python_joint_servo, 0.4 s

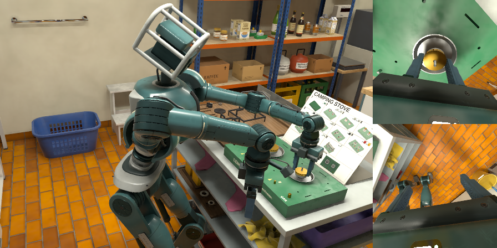R joints -23 130 23 115 -58 71 -144, 389 -304 1036, 0 0 -100, 0 -100 0, 110. L joints 79 16 -74 63 75 -96 104, 575 100 916, 0 -1 -100, 86 -51 0, 49. Torso joints 374. Base. Camera 375 -1093 1662, -21 87 -45, 97 25 4
right.servo_j([-0.400, 2.275, 0.408, 2.015, -1.007, 1.237, -2.508])
right.gripper.move(0.110)
left.servo_j([1.380, 0.279, -1.295, 1.093, 1.312, -1.679, 1.815])
left.gripper.move(0.049)
torso.move(0.374)
base.move(0.000, 0.000, 0.000)

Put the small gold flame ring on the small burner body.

left.gripper.move(0.081)
